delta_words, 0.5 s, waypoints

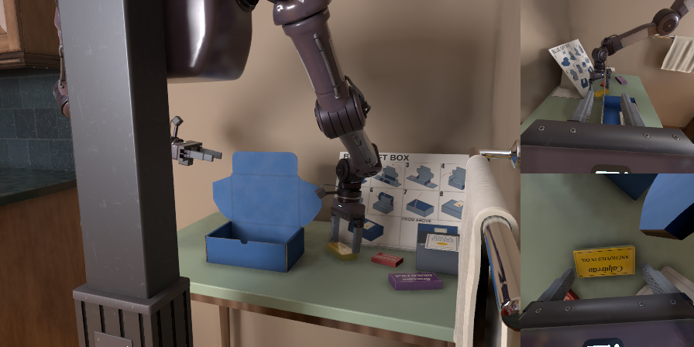R 231 411 1167, -8 100 -3, -32 0 95, 110. L -147 167 1286, 91 18 -37, -37 0 -93, 44. Base. Camera 1226, -1 17 99, 100 3 0

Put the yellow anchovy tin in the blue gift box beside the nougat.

R down 18 tipaway 0 L right 0 B500500500
